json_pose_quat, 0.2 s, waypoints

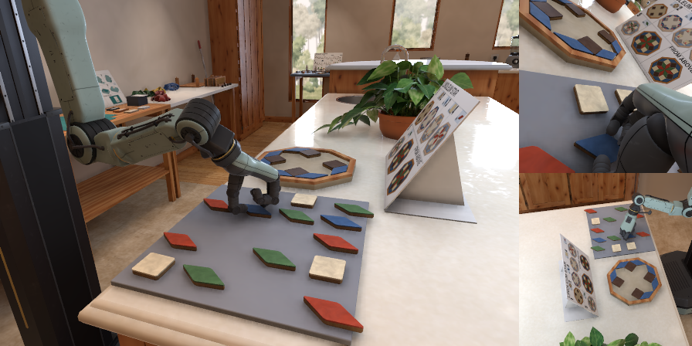R 529 -28 929, 0 0 -100, 77 64 0, 19, tips 22 29 129, 23 82 130, 8 52 88, -13 48 79. Base. Camera 692 -722 1297, -20 91 -36, 98 20 -3
{"arm": {"position": [0.529, -0.028, 0.929], "rotation": [0.000, -0.423, -0.906, 0.001], "gripper": 0.019, "thumb": [0.022, 0.029, 0.129], "index": [0.023, 0.082, 0.130], "middle": [0.008, 0.052, 0.088], "ring": [-0.013, 0.048, 0.079]}, "base": [0.000, 0.000, 0.000]}

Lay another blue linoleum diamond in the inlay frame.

{"arm": {"position": [0.529, -0.028, 0.928], "gripper": 0.004, "thumb": [0.023, 0.035, 0.127], "index": [0.024, 0.076, 0.128], "middle": [0.008, 0.052, 0.084], "ring": [-0.013, 0.048, 0.075]}}
